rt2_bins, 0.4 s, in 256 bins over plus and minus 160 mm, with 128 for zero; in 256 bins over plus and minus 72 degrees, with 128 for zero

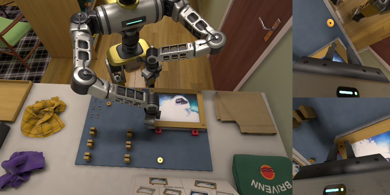R 455 -51 878, 0 0 -100, -83 56 0, 25. L 236 43 914, 0 0 -100, -34 94 1, 35. Base. Camera 786 -208 1726, -48 19 -86, 37 93 0

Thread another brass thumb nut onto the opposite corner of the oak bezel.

0 128 128 128 128 128 128 255 107 83 96 128 128 152 173 128 128 128
